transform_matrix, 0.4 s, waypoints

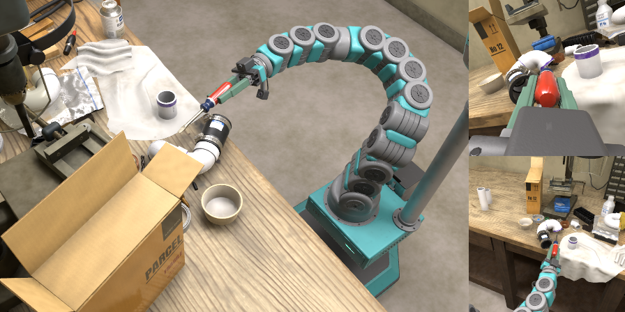R 427 -247 951, 98 20 0, 18 -88 -44, 27. Camera 928 436 1800, -40 -47 -79, -81 59 5
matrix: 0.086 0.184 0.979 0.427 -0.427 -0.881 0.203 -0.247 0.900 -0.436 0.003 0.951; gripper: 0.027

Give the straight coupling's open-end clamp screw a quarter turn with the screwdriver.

matrix: 0.085 0.202 0.976 0.426 -0.412 -0.884 0.219 -0.234 0.907 -0.421 0.008 0.931; gripper: 0.001
